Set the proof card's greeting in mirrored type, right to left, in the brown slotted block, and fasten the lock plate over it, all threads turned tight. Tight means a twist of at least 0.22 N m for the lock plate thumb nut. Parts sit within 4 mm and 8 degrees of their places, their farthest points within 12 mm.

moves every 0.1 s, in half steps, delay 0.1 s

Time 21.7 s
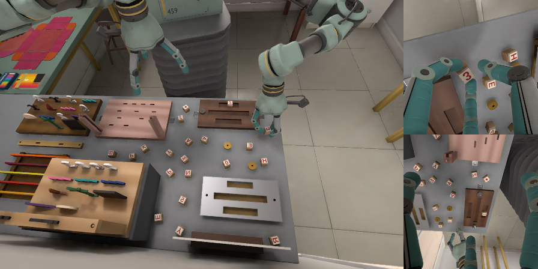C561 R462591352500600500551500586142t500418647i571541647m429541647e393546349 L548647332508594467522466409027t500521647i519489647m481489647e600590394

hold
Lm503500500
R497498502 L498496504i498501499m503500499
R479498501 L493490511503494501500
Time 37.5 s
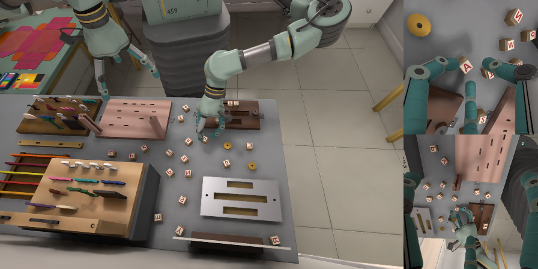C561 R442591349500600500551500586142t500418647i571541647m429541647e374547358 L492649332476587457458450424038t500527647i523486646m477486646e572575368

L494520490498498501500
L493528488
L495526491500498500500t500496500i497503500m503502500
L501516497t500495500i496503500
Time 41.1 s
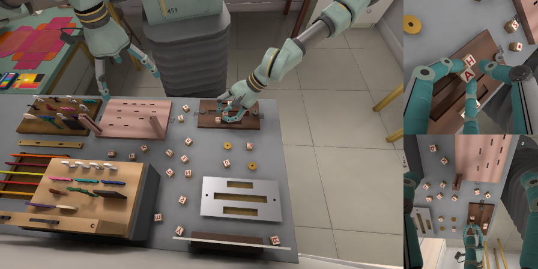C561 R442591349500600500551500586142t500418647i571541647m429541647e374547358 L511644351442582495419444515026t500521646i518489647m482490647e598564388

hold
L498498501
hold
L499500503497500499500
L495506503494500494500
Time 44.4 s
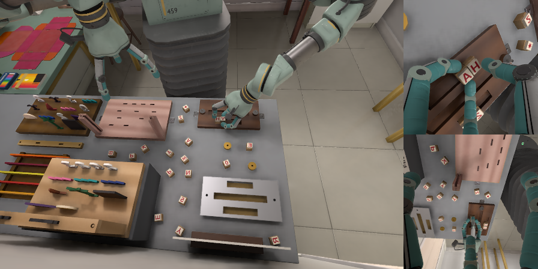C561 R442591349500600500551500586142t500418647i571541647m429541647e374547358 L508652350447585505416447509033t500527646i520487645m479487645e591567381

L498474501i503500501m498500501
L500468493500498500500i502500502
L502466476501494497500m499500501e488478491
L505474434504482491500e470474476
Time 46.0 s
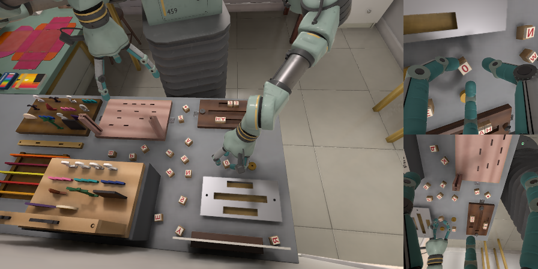C561 R442591349500600500551500586142t500418647i571541647m429541647e374547358 L510649306468594488412466467038t500527646i523486647m476486647e566563365

hold
L502496503
hold
hold
L502498503
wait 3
L497508502
L493520500
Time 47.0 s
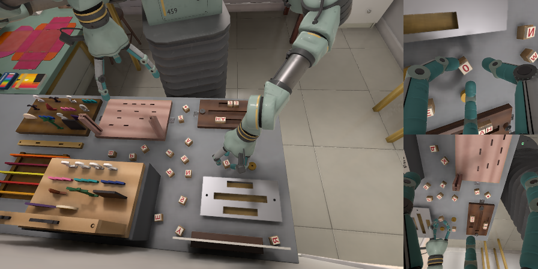C561 R442591349500600500551500586142t500418647i571541647m429541647e374547358 L510649307468594488412466467038t500527646i523486647m476486647e566563366

L491528501
L494526501t500496500i497503500m504502500
L498516504i496503500m504503500
L502506503t500496500i496503500m504503500
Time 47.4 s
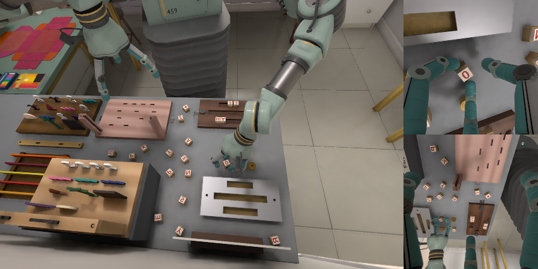C561 R442592349500600500551500586142t500418647i571541647m429541647e374547358 L508654306468594488412466467035t500525646i522487647m478487647e565566365

Lt500499500i498501499m502501499
Lt500496499i495503498m505503498
Lt500499500i498501500m502501500
Lt500497499i495503499m505503499
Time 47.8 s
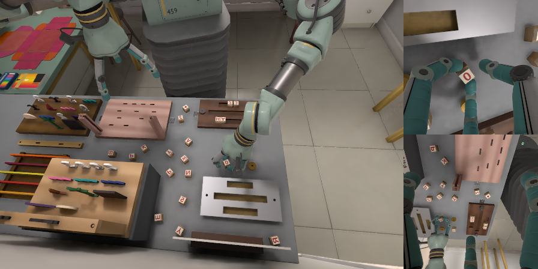C561 R442591349500600500551500586142t500418647i571541647m429541647e374547358 L509655306468594488412466467026t500521646i519490646m481490646e565567365

L501494502
L502488503t500497499i495502498m505502498
L505474504
L509462507t500499500i495501498
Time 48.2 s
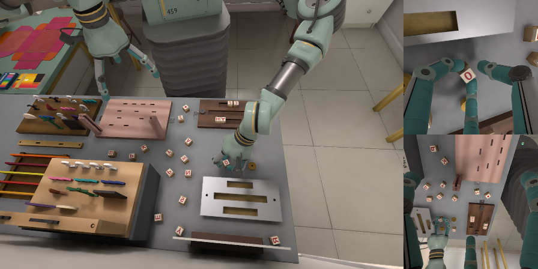C561 R442591349500600500551500586142t500418647i571541647m429541647e374547358 L509653306468594488412466467023t500519645i518491646m482491646e565566365

L509456507t500502501i500498500m501498500
L509458507i500498501m501498501
L506472506
Lt500501501i499499500
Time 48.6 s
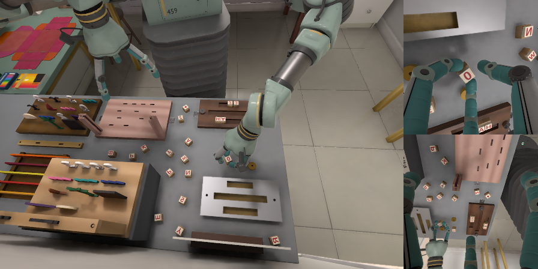C561 R442591349500600500551500586142t500418647i571541647m429541647e374547358 L510646307468594488412466467027t500520646i519489647m481489647e567561366

hold
Li498500499m502500499
hold
L500496504500502500500i497500499
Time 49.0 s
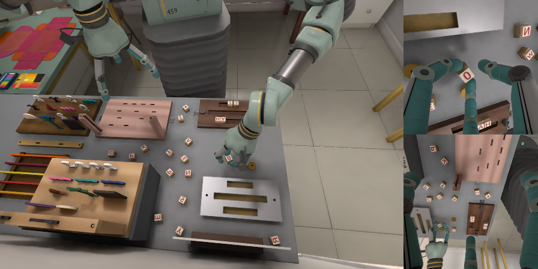C561 R442591349500600500551500586142t500418647i571541647m429541647e374547358 L510646307468594488412466467027t500521647i519489647m481489647e567561366

L500490516m502500499
L500484532502506499500e509482507
L501484564504512500500i497501499m503501499e523474515
L501488597507520500500e533472520
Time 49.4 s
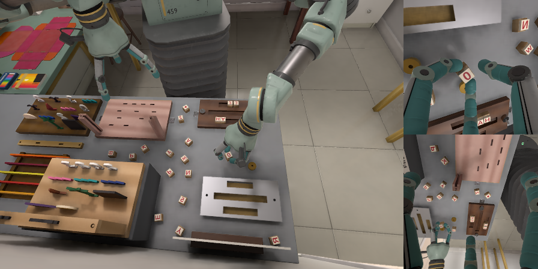C561 R442592349500600500551500586142t500418647i571541647m429541647e374547358 L510644312468594490411466470027t500521647i519489647m481489647e569557368

L501492620508524502500
L502492629509528504500
L501494632511528503500m503501499
L501494632511528503500i496501499
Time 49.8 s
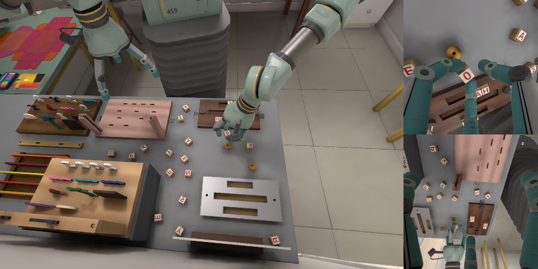C561 R442591349500600500551500586142t500418647i571541647m429541647e374547358 L511644335466594501407466483027t500521647i519489647m481489647e579553373

L501494632509528504500
L500496630510528506500i496502499m504501499
L501498620510526506500e529498522
L501500604509522507500
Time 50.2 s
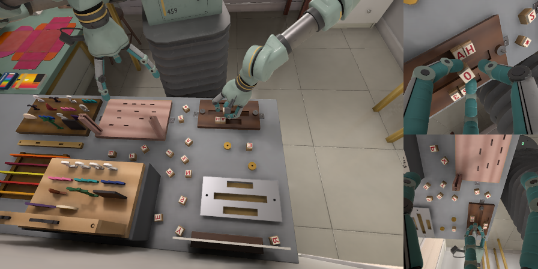C561 R442591349500600500551500586142t500418647i571541647m429541647e374547358 L511643359464593513407464498026t500521647i518490647m481490647e585551379

L500504574508516505500
L499508545504510502500e512522505
L498506520503506501500e507520500
L500502507i496500499e502512499
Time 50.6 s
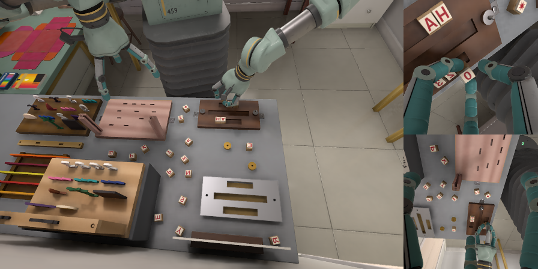C561 R442591349500600500551500586142t500418647i571541647m429541647e374547358 L511644370464591518407462504026t500521647i518490647m482490647e588553380

hold
hold
Li496500498m505501498
L501500502
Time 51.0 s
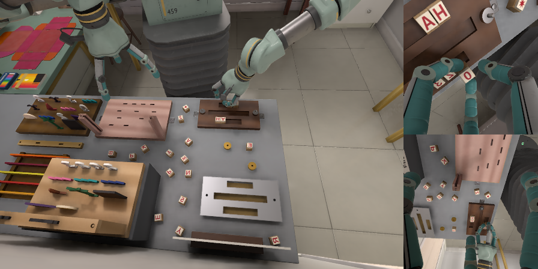C561 R442591349500600500551500586142t500418647i571541647m429541647e374547358 L511644370464591519408462504026t500521647i518490647m482490647e588553380

L501504502498496501500
L503512501
L503514501498496501500i495500499
L503516501e501524497
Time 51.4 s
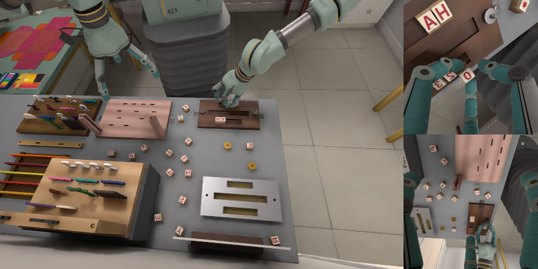C561 R442591349500600500551500586142t500418647i571541647m429541647e374547358 L511647370463591518408462503026t500521647i519490646m482490646e589555380

L501518502e503528498
L499520503m504500499e503534498
L499516503e501524497
L500510500e498514497
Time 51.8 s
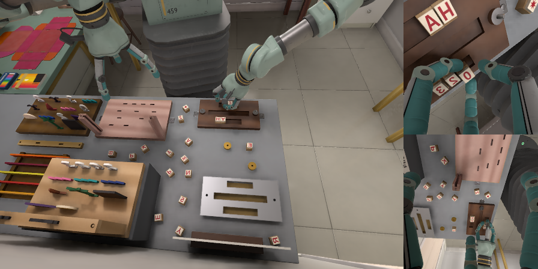C561 R442592349500600500551500586142t500418647i571541647m429541647e374547358 L511650370463591517408462502026t500521647i518489647m482490647e589559380

L501502497e499508498
L499502498497500499500i495501498m505500498
L499502503490500499500
L501502506482500501500i495501498e513508511
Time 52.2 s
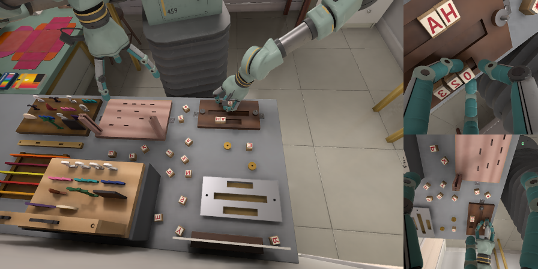C561 R442591349500600500551500586142t500418647i571541647m429541647e374547358 L511651369463592515408462503026t500521647i518490647m481490647e589560380

L505502509476500503500e524520521
L506500510476500503500e528520523
L508500509
L510498506491500501500m506500499
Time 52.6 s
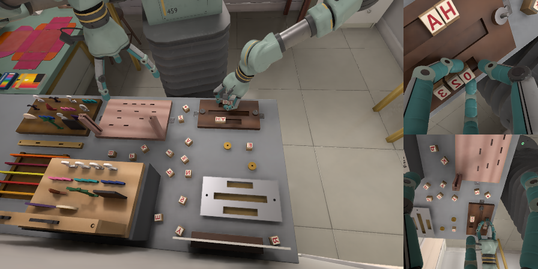C561 R442591349500600500551500586142t500418647i571541647m429541647e374547358 L513652370462592503408462509026t500521647i518490646m481489646e594562384

L508502502
L505502501500500500500
L504502502m506501498
hold
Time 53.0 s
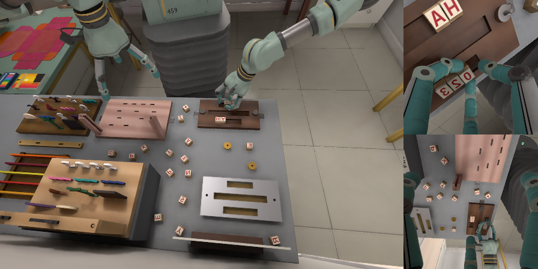C561 R442591349500600500551500586142t500418647i571541647m429541647e374547358 L514652370462592502408462509026t500521647i518490646m482489647e595563385

hold
hold
L499496503t500506500i501496499m500497498
L497496502i502496499m499496498
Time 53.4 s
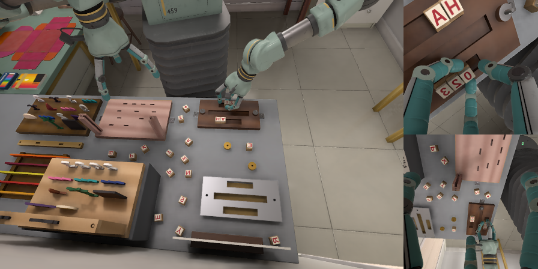C561 R442591349500600500551500586142t500418647i571541647m429541647e374547358 L514653370462592502408462509025t500521647i518490646m482490647e595563385

L495494503i503495499m498496499
L495492503t500502500i503497500m497497500
L497484502i503499501m497498501
L498476501m497500501
